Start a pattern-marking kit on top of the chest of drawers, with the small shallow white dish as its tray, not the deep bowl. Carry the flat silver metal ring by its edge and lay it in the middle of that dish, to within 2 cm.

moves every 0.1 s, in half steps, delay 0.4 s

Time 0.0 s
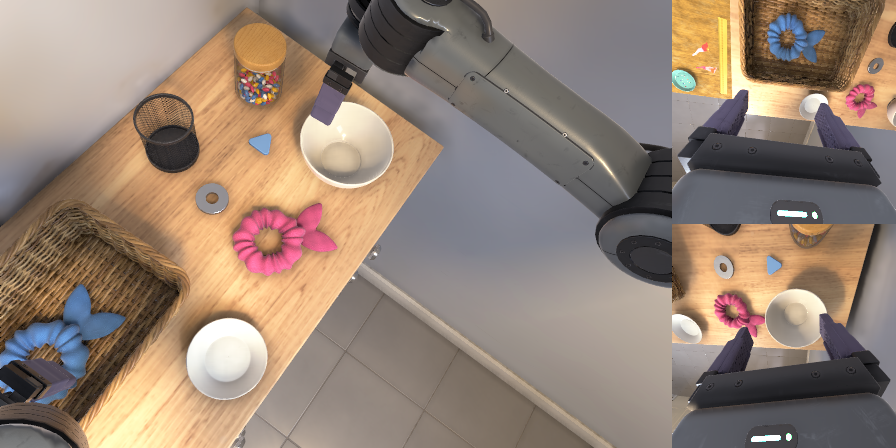C568 R528633348488599496542509590094e591582288 L456620245497599513556491582094e520582186

hold
R492502494500500502500
R478504486503500505500
R459508472509500512500
R437514457513500522500
R446514461511500520500e481506426
R476508483e509512467
Re523514495
Re525512501
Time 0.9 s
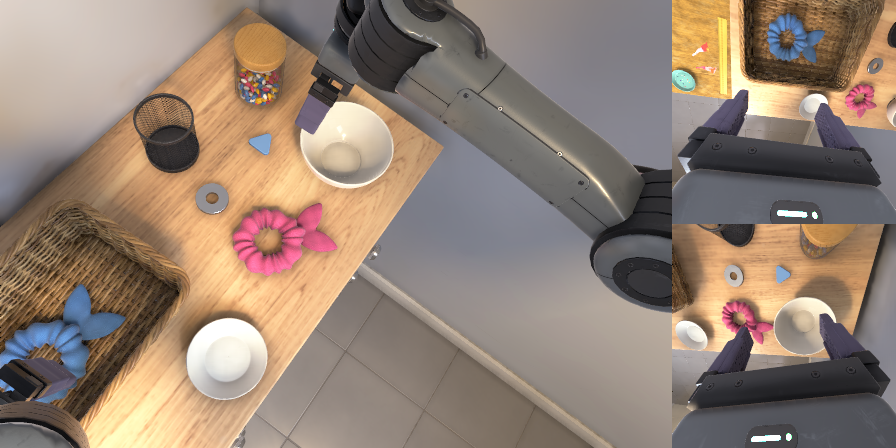C568 R519635342478597501541508591094e587582277 L456620245497599513556491582094e520582186

Re523512501
Re521510501
hold
Re517506502
hold
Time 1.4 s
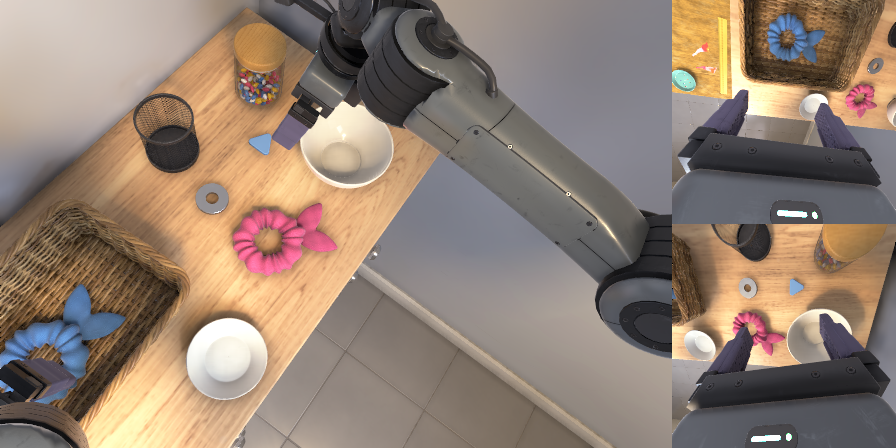C568 R515636340474597504541507591094e591585274 L456620245497599513556491582094e520582186

R492506492504500507480e514508489
R461516474511500522500
R446528461517500529500
R442534460519500530500e519512450
R443538466520500532500e530514469
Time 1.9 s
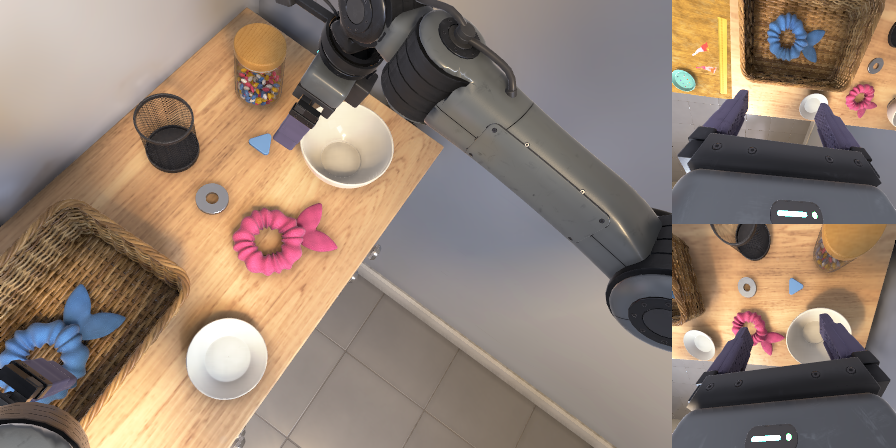C568 R515636339472596505541507591094e595587274 L456620245497599513556491582094e520582186

R447544467520500534500e528510477
R447552467520500534500e519506485
R444564470520500532500e503502495
R452570478516500527500e485496507
R460566487510500518500e472488521
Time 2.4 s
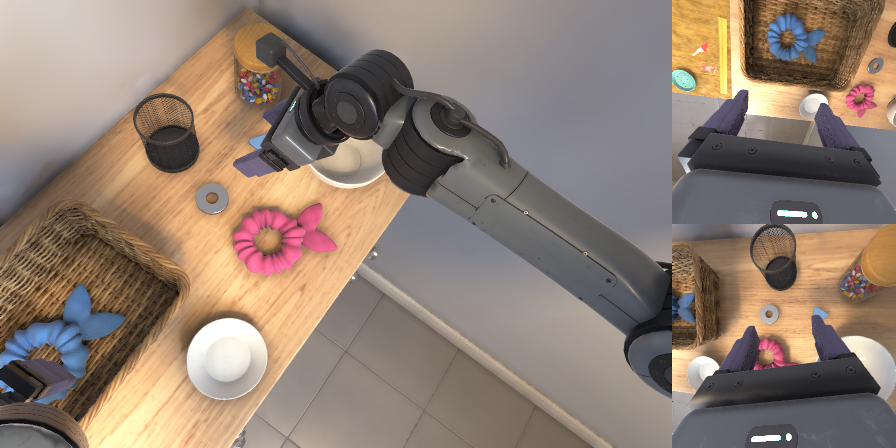C568 R499646329446581521540503592074e600590263 L456620245497599513556491582094e520582186

R472558496506500509500
R484540502503500503500
R494522501
R498510500
hold
